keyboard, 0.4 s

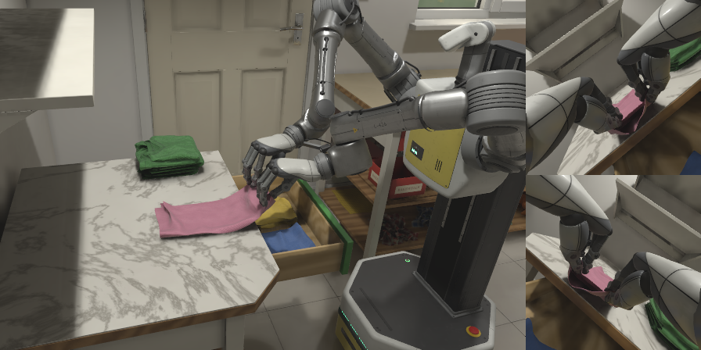R 6 590 1026, -43 86 -28, -72 -51 -47, 0, tips 17 42 135, 25 54 136, 6 54 136, -11 52 132. L 33 586 947, -51 86 -4, 85 52 7, 0, tips 17 -43 135, 25 -52 135, 8 -53 136, -11 -51 131. Base. Camera 1457, 2 49 87, 100 -5 0

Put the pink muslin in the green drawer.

R> d1 r12 s1 L> r11
